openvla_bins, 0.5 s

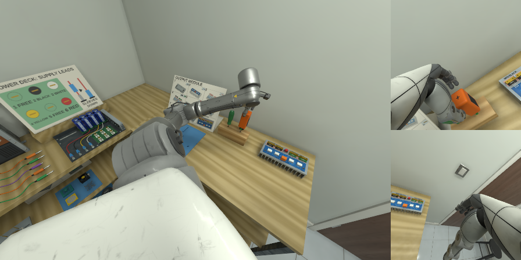R 472 105 253, 0 71 70, 89 -32 32, 104, tips 9 -10 133, 25 112 135, 7 113 135, -11 113 131. L 288 -104 710, 0 71 70, -60 56 -56, 63, tips 12 -11 134, 26 -91 136, 7 -90 135, -11 -44 72. Base. Head 63 45. Camera 660, 0 -71 -70

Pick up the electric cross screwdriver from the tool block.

128 128 128 128 128 128 255 128 128 128 128 128 128 128 128 128 128 128 128 127 145 144 128 128 128 155 128 128 128 128 128 128 128 128 128 128 128 128 128 128 128 128 128
